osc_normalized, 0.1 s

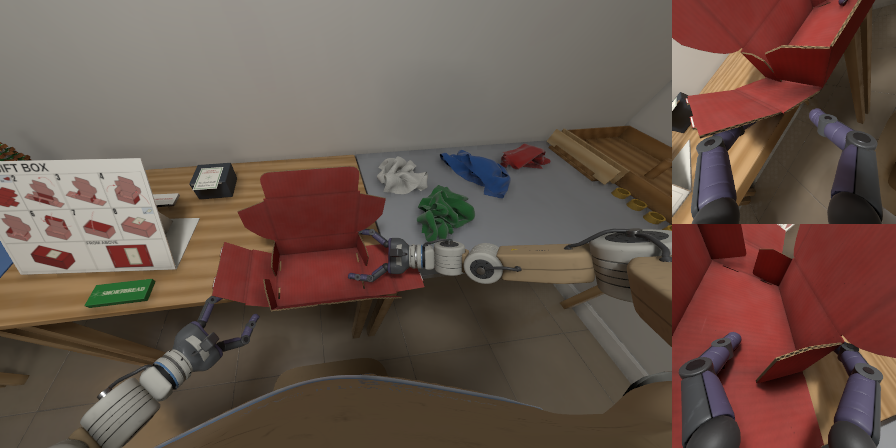R 413 -100 839, 34 88 -32, 89 -19 42, 103, tips 0 -59 146, 0 60 146. L 302 186 840, 75 -49 -43, -66 -56 -51, 61, tips 0 38 146, 0 -39 147. Base. Head -7 51. Camera 94 -9 1373, 63 -8 -77, -12 -99 0

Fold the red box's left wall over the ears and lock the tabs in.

[-0.003, 0.001, 0.001, 0.000, 0.000, 0.000, -0.34, 0.000, 0.031, 0.000, 0.000, -0.031, 0.005, -0.008, -0.055, 0.054, 0.009, 0.038, -0.113, 0.03, 0.000, 0.000, 0.000, 0.000, 0.000, 0.000, 0.000, 0.000, 0.000, 0.000, 0.000]
